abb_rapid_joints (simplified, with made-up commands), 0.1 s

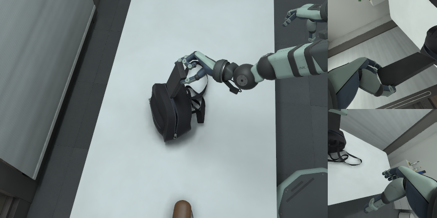R joints 137 -4 64 87 64 -11 1, 523 45 383, 0 0 -100, 100 0 0, 81, tips 13 -10 103, 18 89 104, 3 90 105, -11 90 102. L joints 130 -6 -14 98 20 36 -34, 656 383 331, 42 80 -43, -91 38 -18, 33, tips 13 -8 105, 12 -70 105, 5 -38 53, -9 -36 47. Torso joints 764. Camera 221 711 1108, 41 -24 -88, -59 -81 -6
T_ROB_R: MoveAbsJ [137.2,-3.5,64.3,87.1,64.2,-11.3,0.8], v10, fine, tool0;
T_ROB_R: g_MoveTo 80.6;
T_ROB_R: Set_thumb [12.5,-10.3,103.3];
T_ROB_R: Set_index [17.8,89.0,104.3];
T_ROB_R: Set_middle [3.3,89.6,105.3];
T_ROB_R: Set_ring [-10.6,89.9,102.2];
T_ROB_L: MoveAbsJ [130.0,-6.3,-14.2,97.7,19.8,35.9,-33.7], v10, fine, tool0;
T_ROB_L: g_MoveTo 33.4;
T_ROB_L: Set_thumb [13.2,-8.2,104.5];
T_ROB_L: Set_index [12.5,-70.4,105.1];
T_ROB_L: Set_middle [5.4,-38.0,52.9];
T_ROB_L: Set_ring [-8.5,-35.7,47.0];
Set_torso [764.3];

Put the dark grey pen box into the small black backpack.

T_ROB_L: g_MoveTo 18.5;
T_ROB_L: Set_thumb [13.0,-18.8,103.7];
T_ROB_L: Set_index [13.2,-60.1,104.5];
T_ROB_L: Set_middle [5.4,-37.5,53.5];
T_ROB_L: Set_ring [-8.5,-35.8,47.0];
